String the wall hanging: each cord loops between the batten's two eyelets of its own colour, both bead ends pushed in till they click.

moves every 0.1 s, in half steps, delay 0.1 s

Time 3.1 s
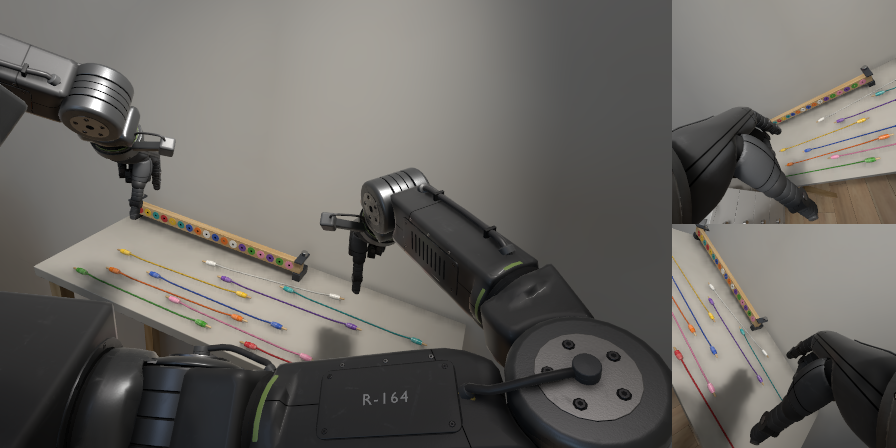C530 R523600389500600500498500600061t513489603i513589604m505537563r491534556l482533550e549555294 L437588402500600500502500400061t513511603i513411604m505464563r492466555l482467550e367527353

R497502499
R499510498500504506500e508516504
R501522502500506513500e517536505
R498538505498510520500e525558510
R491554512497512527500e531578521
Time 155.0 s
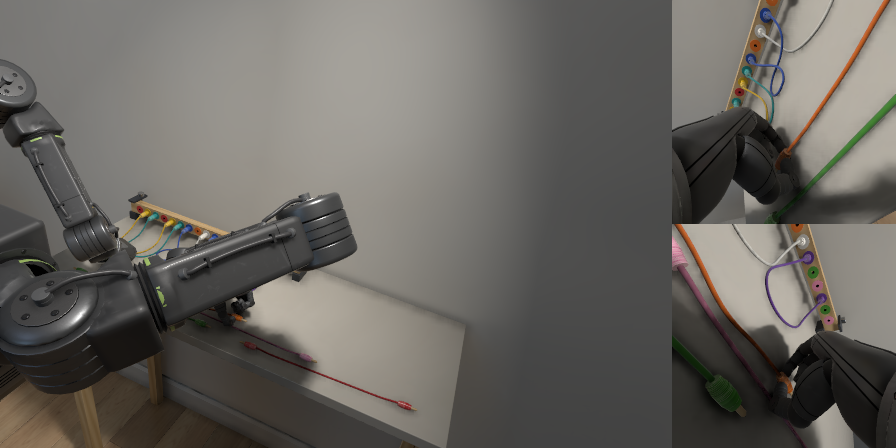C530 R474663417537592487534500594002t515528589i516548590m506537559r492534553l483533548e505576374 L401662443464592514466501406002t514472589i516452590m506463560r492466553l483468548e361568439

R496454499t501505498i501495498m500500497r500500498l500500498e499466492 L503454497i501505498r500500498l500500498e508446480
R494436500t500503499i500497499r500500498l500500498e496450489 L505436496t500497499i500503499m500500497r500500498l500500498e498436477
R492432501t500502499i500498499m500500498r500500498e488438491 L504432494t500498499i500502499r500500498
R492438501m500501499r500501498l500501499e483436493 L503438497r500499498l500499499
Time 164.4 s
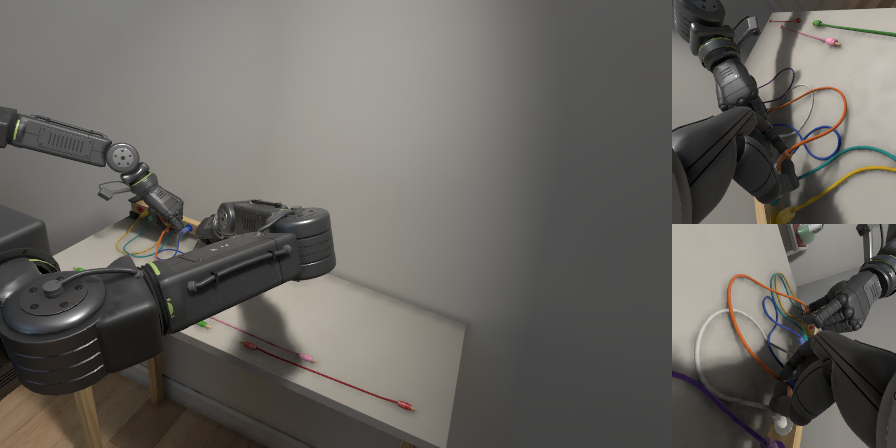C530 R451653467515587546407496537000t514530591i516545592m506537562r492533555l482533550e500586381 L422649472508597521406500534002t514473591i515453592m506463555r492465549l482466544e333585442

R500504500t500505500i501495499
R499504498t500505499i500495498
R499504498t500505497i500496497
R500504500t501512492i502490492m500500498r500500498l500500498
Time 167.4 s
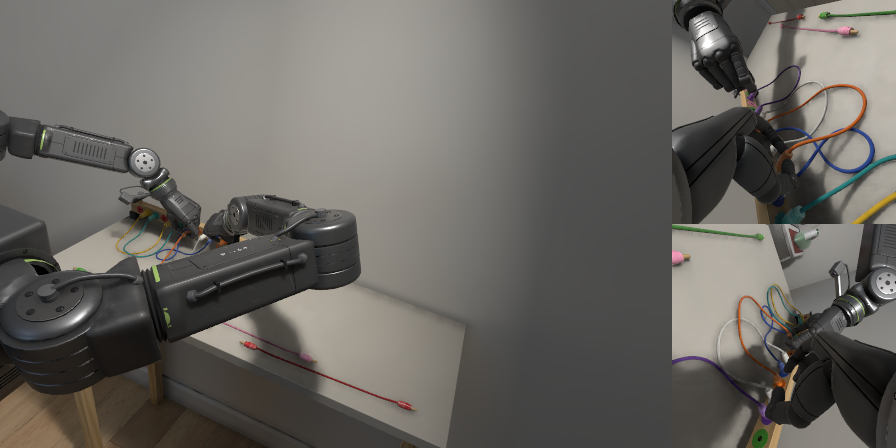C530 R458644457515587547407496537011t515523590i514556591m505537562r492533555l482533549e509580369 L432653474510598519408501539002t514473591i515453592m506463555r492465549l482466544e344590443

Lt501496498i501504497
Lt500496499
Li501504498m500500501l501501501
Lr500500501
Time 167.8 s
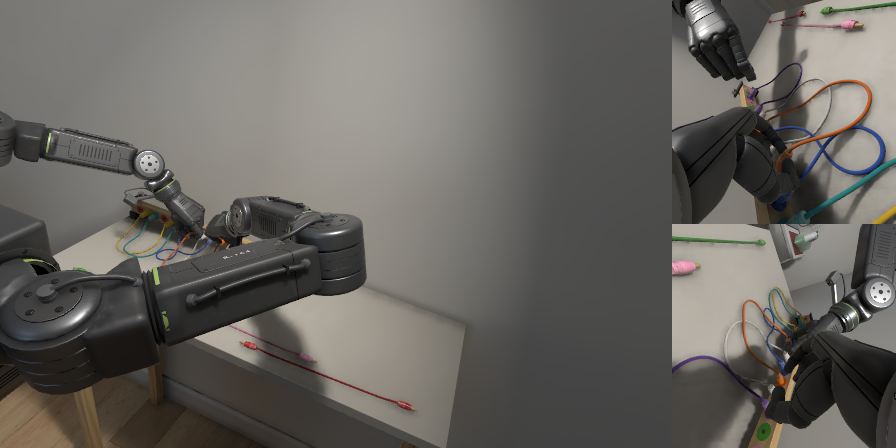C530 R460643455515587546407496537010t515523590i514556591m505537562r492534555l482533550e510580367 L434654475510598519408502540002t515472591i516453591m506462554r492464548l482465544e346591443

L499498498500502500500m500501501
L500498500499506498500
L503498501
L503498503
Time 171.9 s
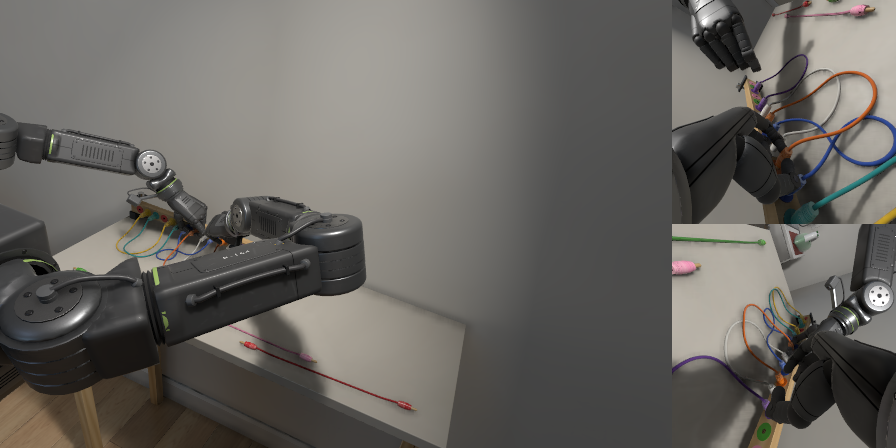C530 R460643455515587546407496537010t515523590i514556591m505537562r492534555l482533550e510580367 L435654478512597523407502537004t515473589i516451591m506462553r492464547l482465543e347592443

L488502477523500488500t501505501
R497498499 L488500477521500488500i499497501
L491500482516500490500
Lt500500501m500501503r500500501l500500501
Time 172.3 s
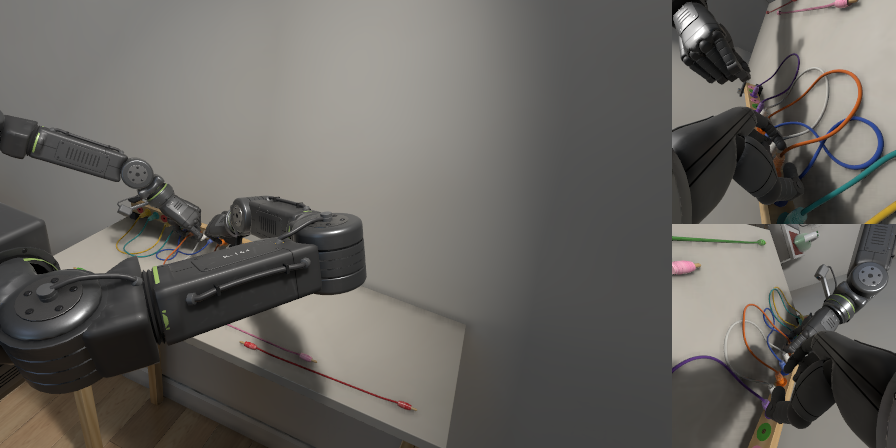C530 R460643455515587546407496537010t515523590i514556591m505537562r492534555l482533550e510580367 L433654475517592535407503537011t516478590i516447592m506462553r492464547l482465543e341588443

L498498494t500497500m500501506r500503503l500501503
L499498496502500499500t499496500m500501506r500501505l501502503
Lt499497500m500500505l500501504
Lm499500504r500500502
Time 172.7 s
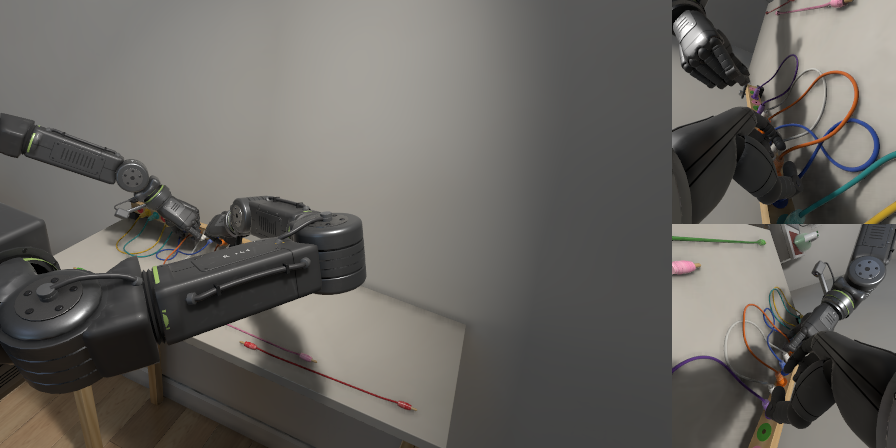C530 R460643455515587546407496537010t515523590i514556591m505537562r492534555l482533550e510580367 L433654475519591538407504537008t515476590i515446592m506463559r492466551l482467546e340587443

Lr500500502l500500503
L499498498502500499500t500497500i500505500r500500503l501501503
L501494496509498497500t500496500r500500503
L502492493513498495500i500506500
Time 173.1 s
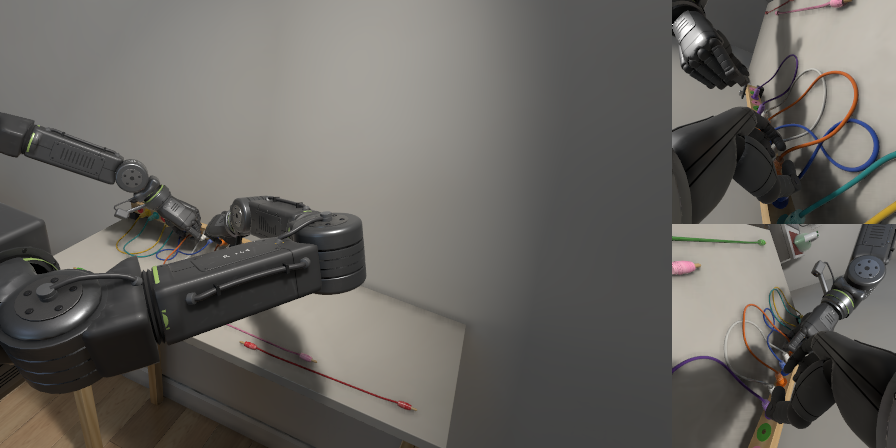C530 R460643455515587546407496537010t515523590i514556591m505537562r492534555l482533550e510579367 L433654475519590538407504537005t515474590i515448592m505463562r492466554l482467550e339587443

Li501506500
L500496494506500498500i501506500
L499498498t500498500i501506499
L501500502t500497500
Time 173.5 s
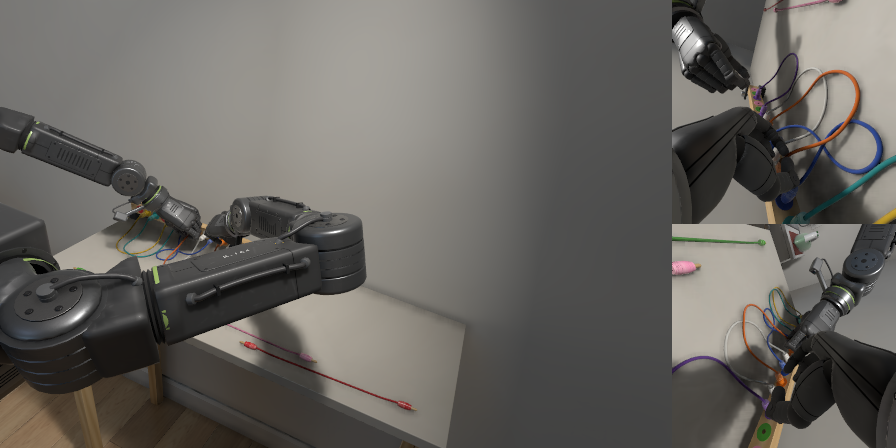C530 R460643455515587546407496537010t515523590i514556591m505537562r492534555l482533550e510579367 L433653474520588544407503537000t515471590i516455592m505464562r492466555l482468550e340583443

Lt500496500i501505498
L501502502t500496500i501505498
L501504502t499495500
L500504500t500495497i500505496l500499499
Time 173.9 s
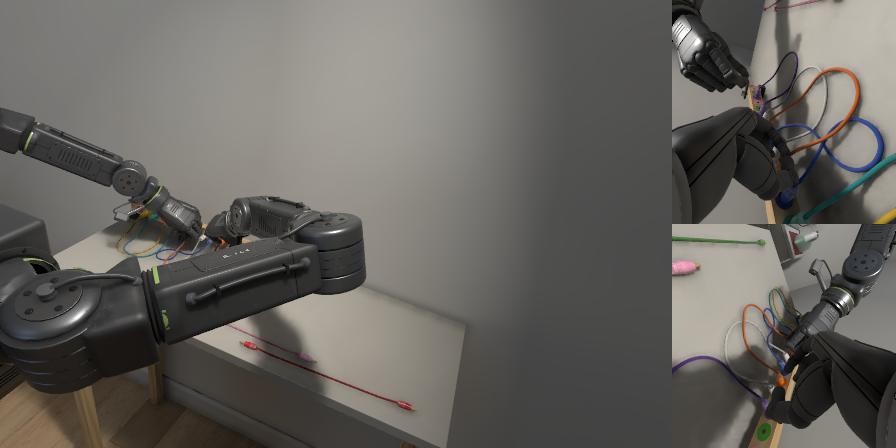C530 R460643455515587546407496537010t515523590i514556591m505537562r492534555l482533550e510579367 L434654475521588544407503537000t515469591i517457593m505463562r492466555l482468550e340584443

L498504501t501488493i502511492m501500498r500500498l500500498
L498504501t502484489i503516487m501500497
Li504515489r500500497l501500498
L501500502t502485491m500500497l501500498
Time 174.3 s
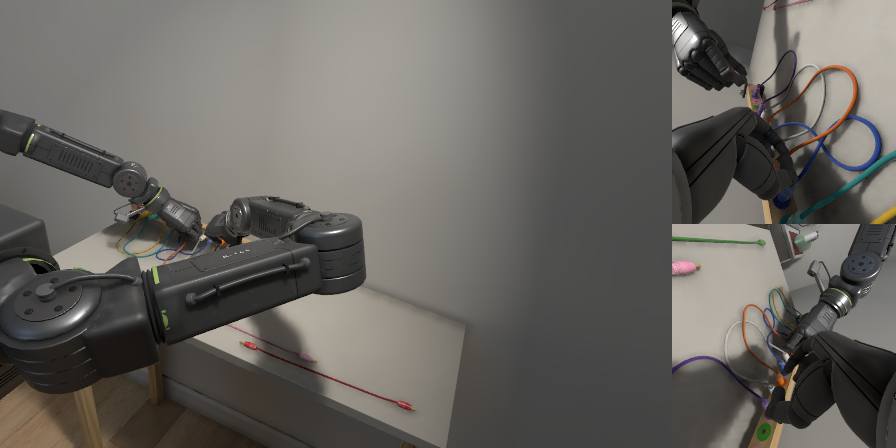C530 R460643455515587546407496537010t515523590i514556591m505537562r492534555l482533550e510580367 L434654475521588544407503537000t515468590i516458592m506463560r492466554l482468549e340585443

L502500506t502484490i504516488r500500498
L503500509m500500497r500500498l500500498
L505500513r500500498l500500498
L505500515m500500497r500500498
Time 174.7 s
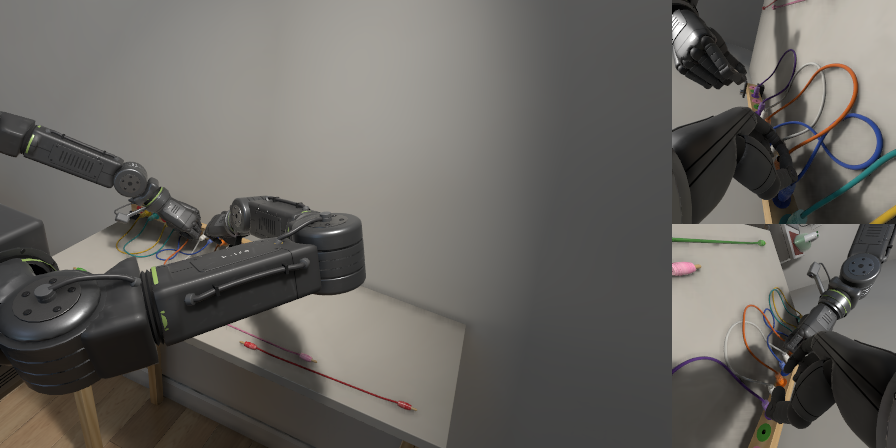C530 R459643455515587546407496537010t515523590i514556591m505537562r492534555l482533550e510580367 L434655475521588544407503537000t515466589i516460591m506463557r492466551l483467546e340586443

L506498517r500500498l500500498
L505498515m500500498r500500498
Lm500499498l500499499
Lr499499499l500499499
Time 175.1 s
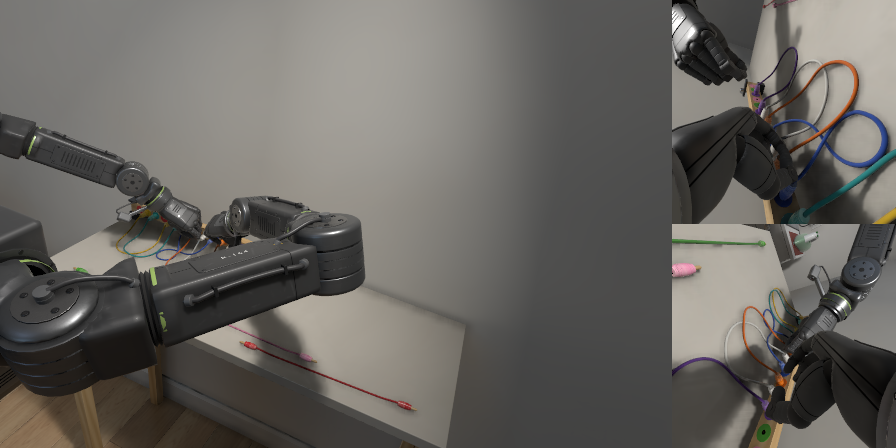C530 R459643455515587547407496537010t515523590i514556591m505537562r492534555l482533550e510580367 L434654476520588544407503537000t516467589i516460591m506463554r492466549l482467544e341587443

L503500514
Ll500499499
Lr500499499
hold
L500500506t501488494i502509493m500500501r500500501l500500501
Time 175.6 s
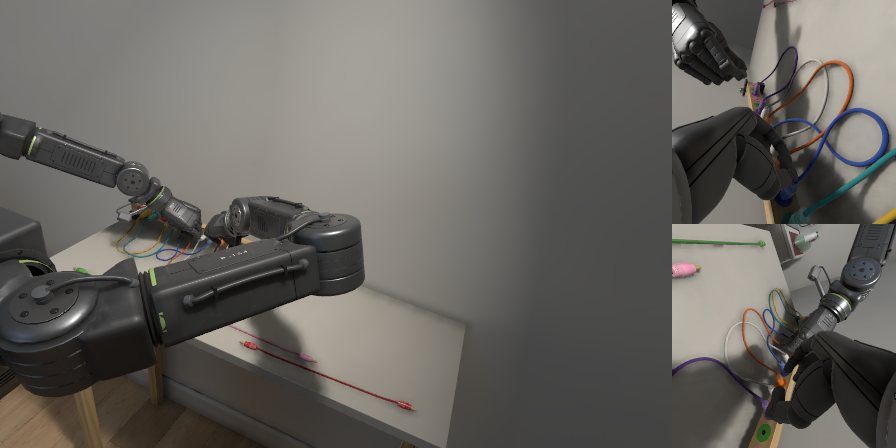C530 R459643455515587547407496537010t515523590i514556591m505537562r492534555l482533550e509580368 L434654476520588544407503537000t515467589i517460590m506462553r492465548l482466543e341588443

L497500499t500499498i500497498m500500502r500501503l500500503
L495496493t499508501i498487501m500502506r500501507l501501506
L493492487t499511502i498485501m499501508l500501504
R491498493499514498500 L482476479500496500500t499512503i498486502
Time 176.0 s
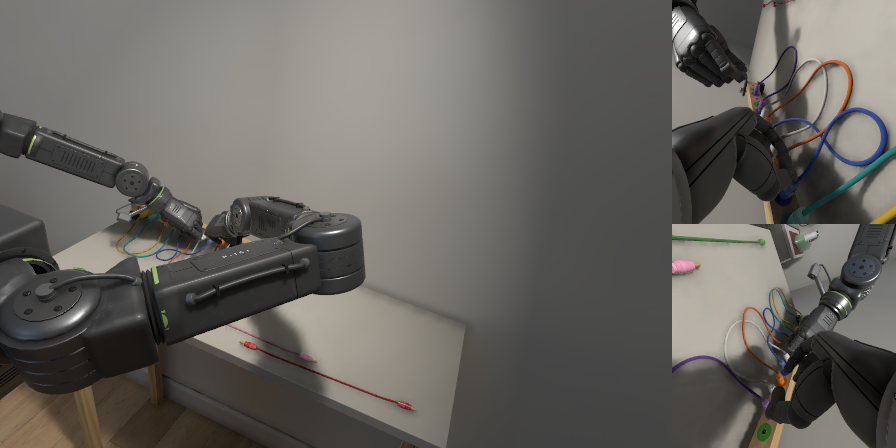C530 R460643456515587546407496537010t515523590i514556591m505537562r492534555l482533550e510580368 L434654476520587544407503537000t515468588i516453590m506464557r492466552l482466547e341587443

R481498483496528499500 L464464470498490501500t499510502i498489501m500500502r500500502l500500501
R472498476494544502500 L444458467496476501500t500502501m500500502l500500501e460430489
R467498473494554502500 L425460467494462502500t500499500i499495499m500500501e431456484
R467494473497562503500 L410464466494448502500i500501497l500500501e409494481
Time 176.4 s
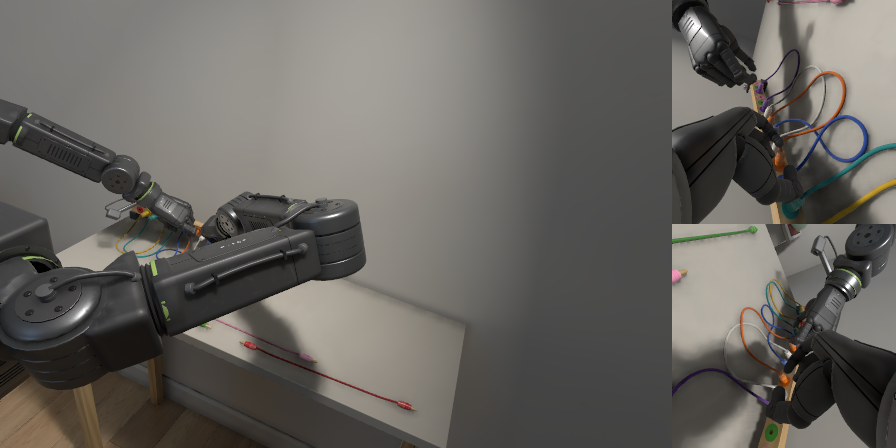C530 R457644453522589540414498551010t515523590i514556591m505537562r492534555l482533550e508575369 L427651474516588545404503528016t514479591i513436595m505464562r492466555l482467549e337578443

R467490473497566503500 L396466471494438500500i501508494e392524477
R466492476498568505500 L387480487494430500500i501506499e404534475
R468500482496570506500 L386492502493426498500t500499500i500505500e413530471
R471502483496568506500 L388494506493424498500i500504501
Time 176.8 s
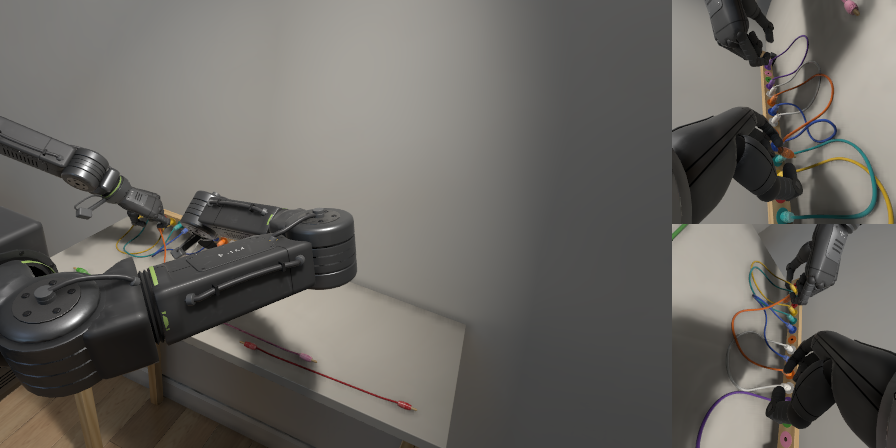C530 R452643448533590527440498580010t515523590i514556591m505537562r492534555l482533550e507580371 L410646470499590544400502493012t514477591i514442591m505464562r492466555l482467550e320580439

R471500478498568505500 L388492501493424498500
R469500473498568505500e454506555 L386494496491424499500i500501500
R469504473498568507500e444486558 L385496494491424499500
R467510473498566507500e438470558 L385504492493426498500
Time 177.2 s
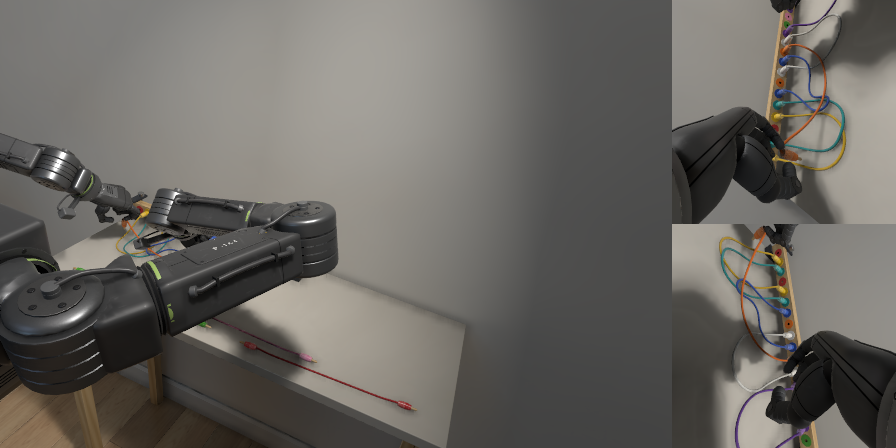C530 R447644444537592511475499597010t515523590i514556591m505537562r492534555l482533550e501583379 L390645470483592535413502451010t514476591i514444592m505464562r492466555l482467550e307583433

R468518475498566507500e420444562 L387510491493426498500e453508468
R470522475498564507500e409428560 L393514491493430498500e461504467
R475522477499558504500e406428552 L401516490495434498500e467502472
R477518478499550504500e417446540 L416516490495444498500
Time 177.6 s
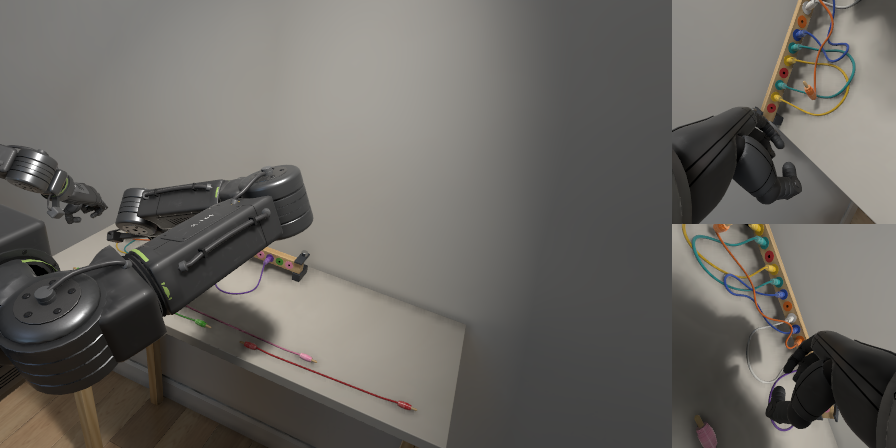C530 R442647440534594496513500599010t515523590i514556591m505537562r492534555l482533550e489575389 L372647469473594522440501420010t514476591i514444592m505464562r492466555l482467550e298585427

R483516483501540504500e432462528 L435514489497454497500
R489510487501528504500e455478518 L457510492497468499500
R495506493e474488509
L490500497
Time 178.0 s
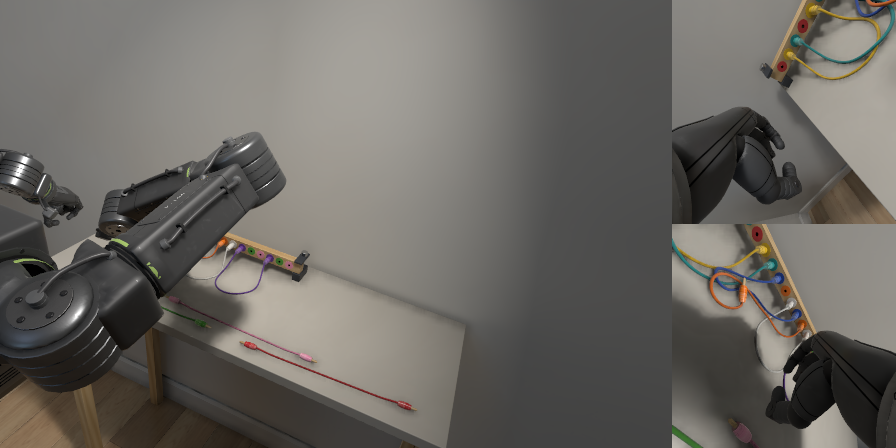C530 R438650437531594489535499594010t515523590i514556591m505537562r492534555l482533550e477567395 L361650467471595513462500408010t514476591i514444592m505464562r492466555l482467550e294586423

hold
hold
hold
R517496488e506484492 L531496498501508504500
R536496475e513470483 L563492497502518506500
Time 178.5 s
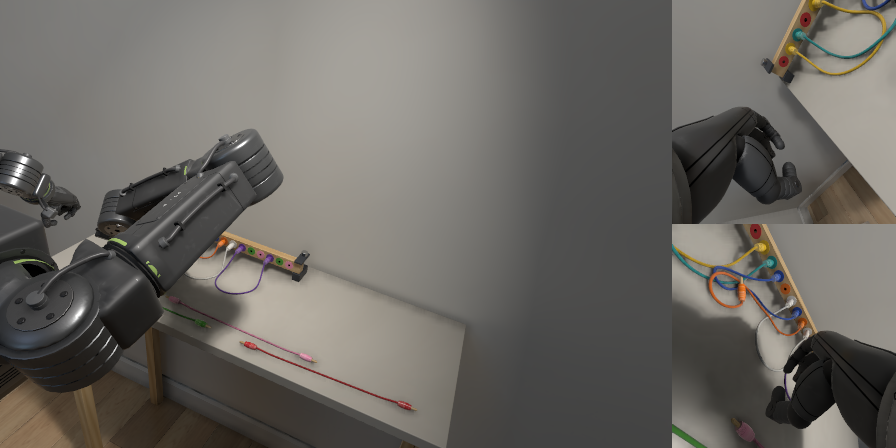C530 R438650437531595489536500593010t515523590i514556591m505537562r492534555l482533550e476567395 L360650467470595512463500407010t514476591i514444592m505464562r492466555l482467550e293586423

R555494464500502500500e524458472 L592486495505526509500
R566494458e526450465 L609484495505530509500
R571492456e533458461 L617484495506534511500
R571492454e542468457 L619486494508534510500
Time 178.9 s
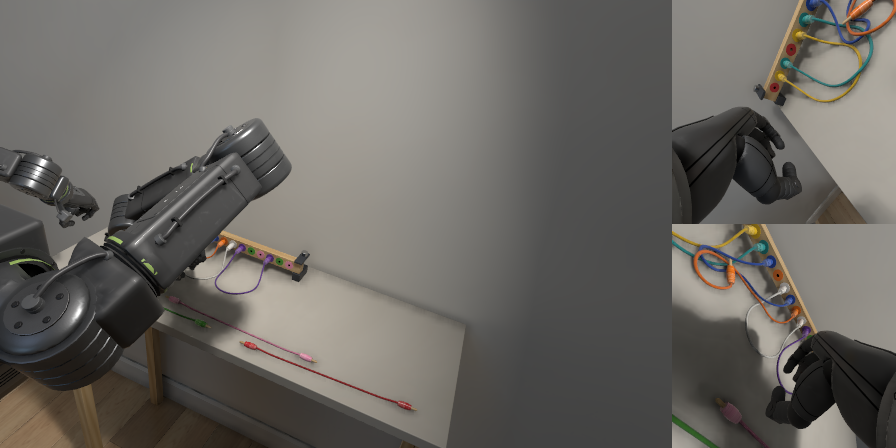C530 R446649432530595489536499593010t515523590i514556591m505537562r492534555l482533550e479560391 L373648467468593518452500412010t514476591i514444592m505464562r492466555l482467550e303584430

R569492454 L621490493507536508500
R568494457 L621496493507536508500
R564496460 L619504494509536507500e601498532
R561498463 L617510495509534507500e603500527
